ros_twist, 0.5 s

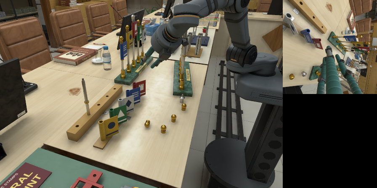R 553 310 216, 54 -43 -73, 81 2 59, 42. Base. Camera 299 1078 535, 30 -80 -52, -94 -35 0

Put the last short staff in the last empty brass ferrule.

twist: {linear: {x: 0.096, y: 0.148, z: -0.026}, angular: {x: 0.04, y: -0.10, z: 0.72}}
gripper: {position: 0.042}
cmd_vel: {linear: {x: 0.000, y: 0.000}, angular: {z: 0.000}}
